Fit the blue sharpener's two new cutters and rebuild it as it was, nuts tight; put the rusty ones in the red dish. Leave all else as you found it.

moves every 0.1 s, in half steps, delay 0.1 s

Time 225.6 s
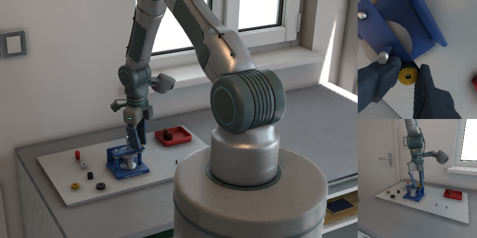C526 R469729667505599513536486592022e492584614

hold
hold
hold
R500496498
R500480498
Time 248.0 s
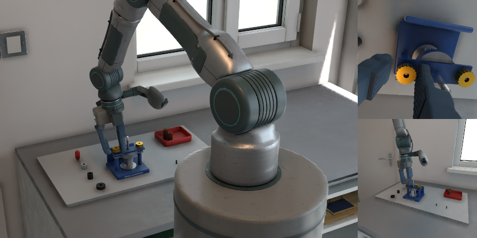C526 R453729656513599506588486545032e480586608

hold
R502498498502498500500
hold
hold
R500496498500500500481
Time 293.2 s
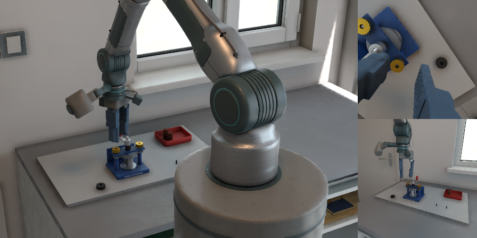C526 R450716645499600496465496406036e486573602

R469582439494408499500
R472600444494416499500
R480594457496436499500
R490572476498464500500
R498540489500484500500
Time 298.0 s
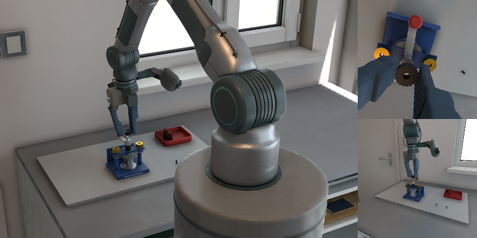C526 R462716661508600504589492545026e490576608

hold
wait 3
R501498496
hold
hold
R500496498500498500500
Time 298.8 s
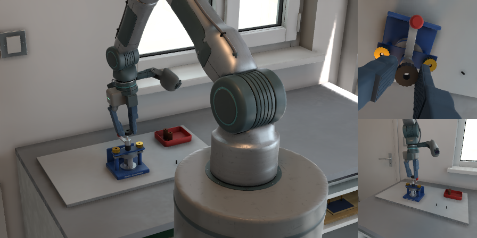C526 R462716661508600504589491545026e490576608

hold
R502500500
R502508500
R502512498
R500512498
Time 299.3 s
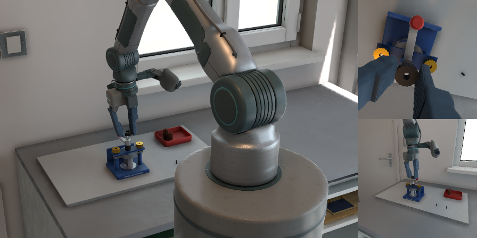C526 R462717661508600504588491546026e490577608

R500508498
R502508498
R502506498
hold
hold
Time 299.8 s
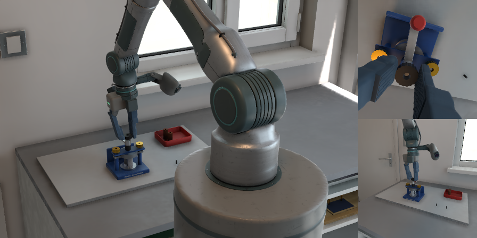C526 R462720661508600504588491546026e489579609

R503500493500550500500
R505500487500600500500
R503500484500620500500
R499500484500622500500
R497500483500622500500
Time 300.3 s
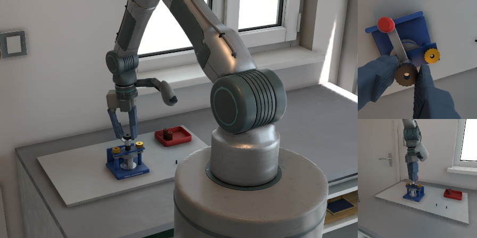C526 R462720659509600498598491480026e489579610

R493500484500622502500
R490500488500622502500
R488500489500624502500
R487500493500624502500
R487500495500622502500
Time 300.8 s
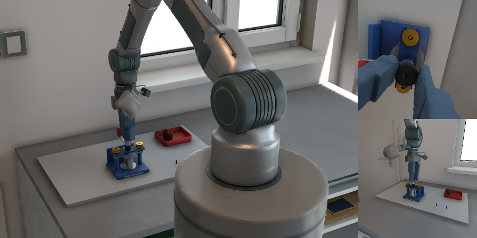C526 R460720656503600491524491403026e490580611

R486500499500622502500
R487500502502622502500
R489500506502622502500
R490500508502622502500
R492500511502622502500
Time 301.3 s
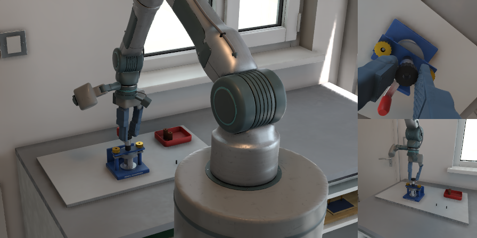C526 R456720657494600494424491436026e491579611

R496500511500622500500
R500500512500622500500
R502498513502622500500
R506498511502620500500
R508498510502616500500
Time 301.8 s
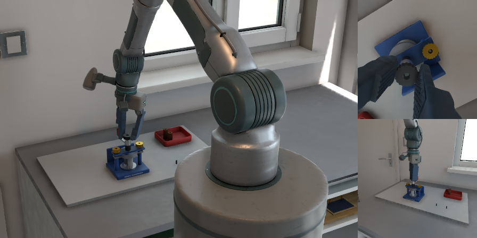C526 R456720661492600503409492540026e492578610

R511498508502614500500
R513498507502616500500
R514500503502616500500
R514500501502616500500
R515500497500618500500
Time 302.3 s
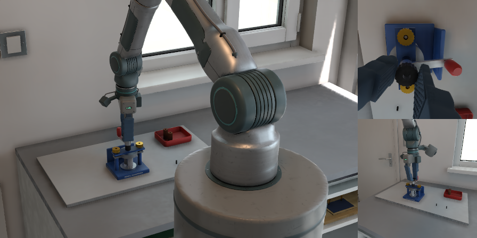C526 R458720663499600509491491599026e490578609

R515500495500618500510
R511498494500586500500
R507498497
R500498502500472498500
R493498505500418498500
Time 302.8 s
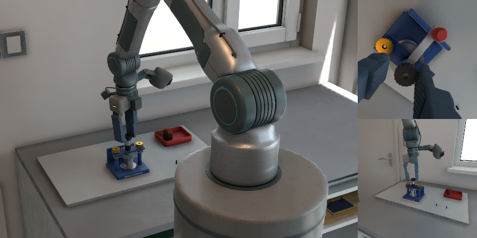C526 R461720662505600507556491582036e490578609

R487496506500388500500
R485496501500384500500
R486496497502384500500
R487498493500384502500
R488498489500386502500
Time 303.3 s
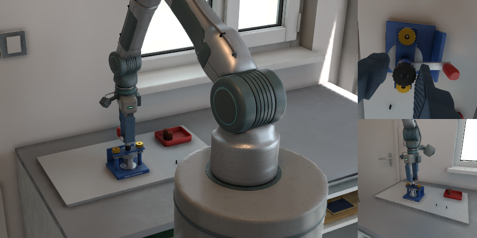C526 R457720663497600508460491591036e490578609

R490498488500386502500
R493496484500384500500
R495496483500382500500
R498498481500380502500
R502498480498380502500
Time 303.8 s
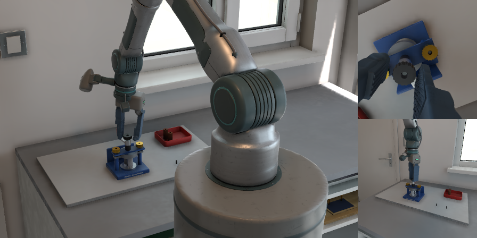C526 R455720660492600501401492509036e491578610

R506498481498380500500
R509498483500378500500
R513498484500378500500
R517498487498380500500
R518498491498380500500
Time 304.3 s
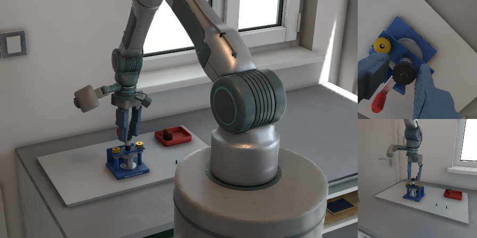C526 R456720656495600493448491415036e491579610

R519498496498380498500
R518498500500380498500
R518498503500380500500
R517498507500380500500
R516496511500380498500
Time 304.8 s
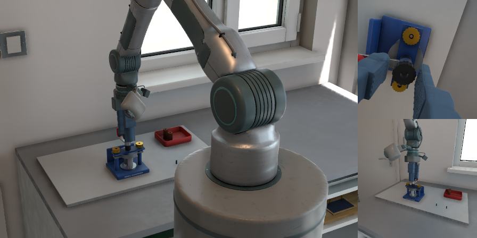C526 R461720656504600492553491416036e490580610

R510496512500380498500
R506498513500380498500
R502498513502402498500
R501498506502450500500
R502496500
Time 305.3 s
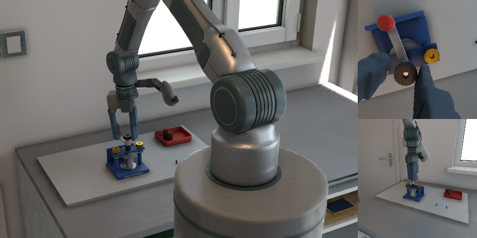C526 R463720659509600500600491498036e489580610

R502498498500500500500
hold
hold
R500496498500500500481
R498496498500508500500
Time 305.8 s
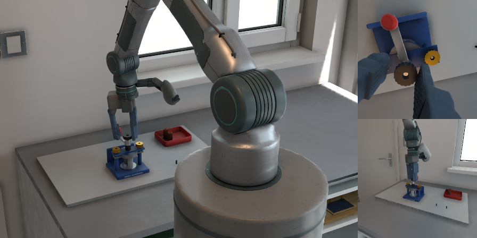C526 R463720659509600500600491500036e489579610

R499496494500550500500
R498498487500594500500
R495498485502616500500
R492498486502622500500
R490498488500622502500
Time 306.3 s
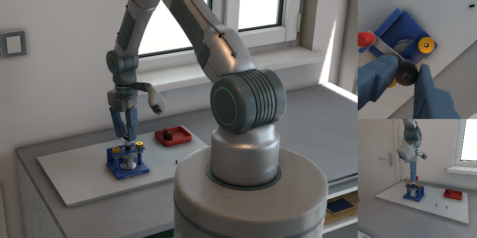C526 R462720657508600495577491437026e489580610

R489498492499620504500
R487498495500620502500
R486498497500620502500
R487498502502620502500
R487498504502620502500
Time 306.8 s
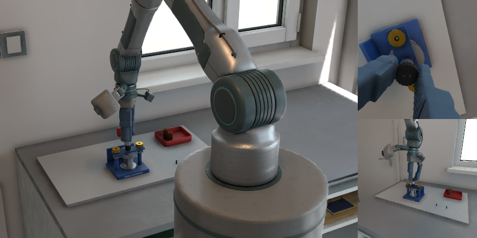C526 R458720656499600491477491403026e491580611

R491498506502620502500
R492498509502620500500
R494498511502620500500
R498498512502620500500
R500498512502620500500
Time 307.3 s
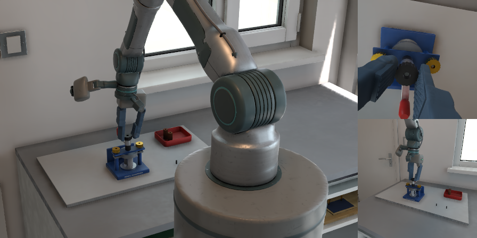C526 R455720659492600497403491477026e492579611

R504498513502618500500
R506498511502616500500
R508498510502616500500
R511498508500616500500
R513498507500614500500
